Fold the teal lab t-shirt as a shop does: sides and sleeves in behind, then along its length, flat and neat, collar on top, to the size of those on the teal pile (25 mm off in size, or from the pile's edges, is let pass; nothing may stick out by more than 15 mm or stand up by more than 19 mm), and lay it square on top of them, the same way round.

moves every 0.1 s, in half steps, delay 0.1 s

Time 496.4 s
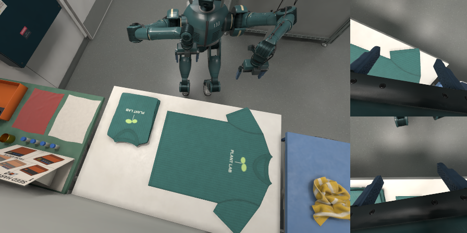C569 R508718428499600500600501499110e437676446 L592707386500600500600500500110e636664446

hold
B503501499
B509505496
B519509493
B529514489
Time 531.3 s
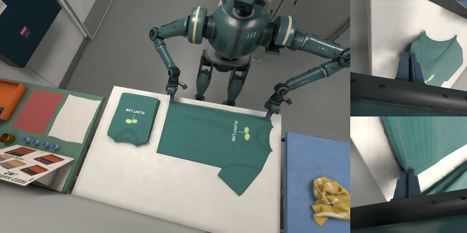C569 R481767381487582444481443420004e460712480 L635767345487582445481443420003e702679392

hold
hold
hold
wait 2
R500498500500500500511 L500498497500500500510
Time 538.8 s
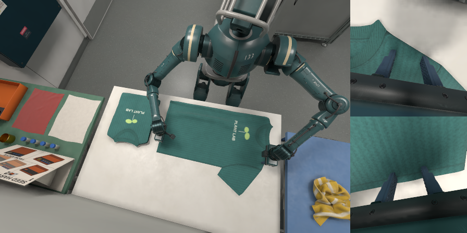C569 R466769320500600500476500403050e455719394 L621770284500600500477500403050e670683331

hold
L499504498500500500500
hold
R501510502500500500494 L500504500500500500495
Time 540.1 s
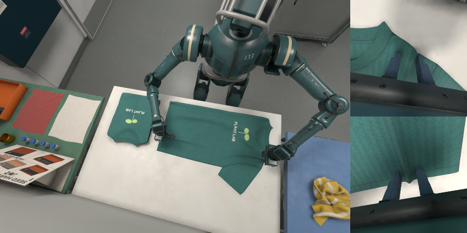C569 R467769320500600500476500403025e455719394 L620770284500600500477500403025e670683330

hold
hold
R500508500502500499494 L502504499500500500493
hold
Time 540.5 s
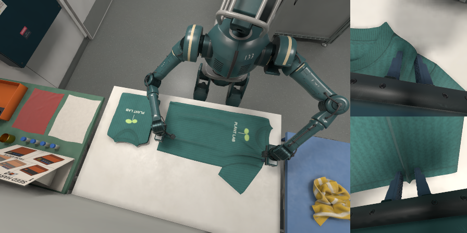C569 R467769320500600500476500403019e455719394 L620770284500600500477500403018e670683330

hold
hold
R500508503500500500493 L500504500500500500494
hold
hold
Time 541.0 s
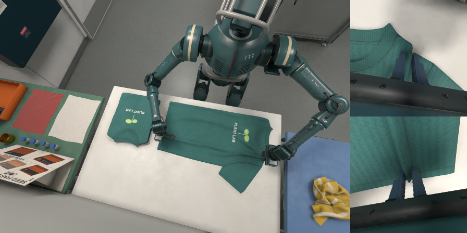C569 R467769320500600500476500403013e455719394 L620770284500600500477500403012e670683331

hold
R498506501500500500495 L500504500500500500495
hold
hold
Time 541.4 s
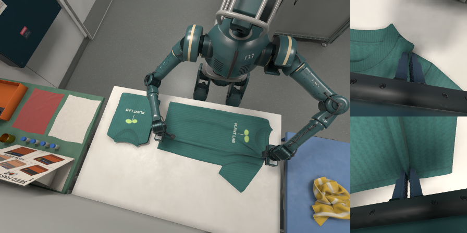C569 R467769320500600499476499403007e455719394 L620770284499600500477500403006e670683331

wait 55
R501492504 L502490503
R502478509 L503474508
R501468512501500502495 L503464510499500498495
R501464514 L504462515
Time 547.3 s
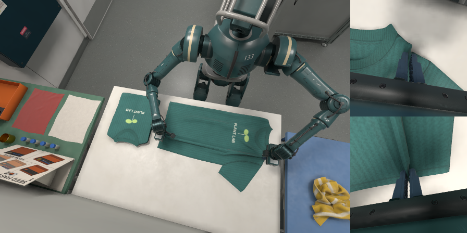C569 R467765322500600500476500403005e454718395 L621766285500600500477500403004e672681332

R502464516502500499500e493494508 L502464516502500499500e515478509
R504464518 L505464519
R504462522504500499500e485482507 L506462521504500499500
R503460523507500499500e477470503 L507462525507500499500
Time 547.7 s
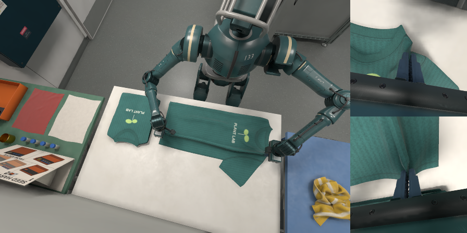C569 R468759325500600500476500403004e453717396 L622759288500600500477500403003e675678334

R505460526509500498500e474464503 L505462526509500498500
R507462528508500497500e475464504 L507460528508500497500
R507460528508500497500e477464506 L508460529509500498500
R506458531509500498500e478462504 L507460532509500498500
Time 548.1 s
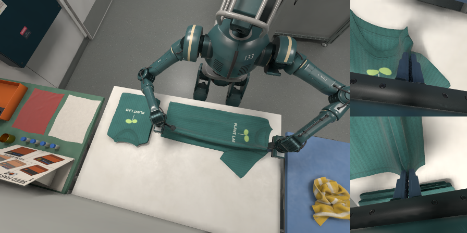C569 R469750331501600506476506403004e448710397 L623751294502600506477506403003e678675336

R507458532510500497500e480462503 L509460534510500497500
R507458535510500497500e481462505 L509460534510500497500
R507458535510500497500e482462506 L509460534512500499500
R508458537510500497500e483462508 L508458537512500499500
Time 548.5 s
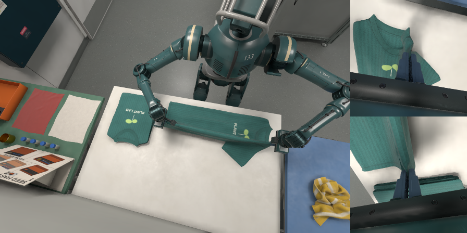C569 R471740338503599513477513404004e442700399 L625741302503599514477514404003e681671340

R508460537510498497500e483460508 L510458538510500497500
R508460539509500498500e486462508 L508460539509500498500
R508460539509500498500e487462510 L510462538509500498500
R508460539510500497500e489464511 L511462540510500497500
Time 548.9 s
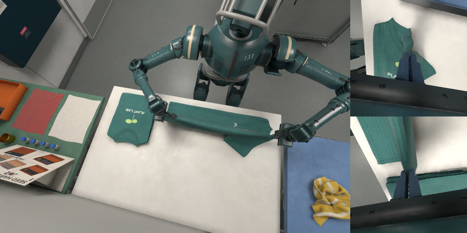C569 R472733346504598518477519405004e439694401 L627733309504598519478519404003e684670343

R508462539510500497500e490464510 L511464540510500497500
R509464541510500497500e490464513 L509464541509502498500
R509464541509500498500e491468515 L509464541509500498500
R509464541509500498500e492470516 L509466541510500497500
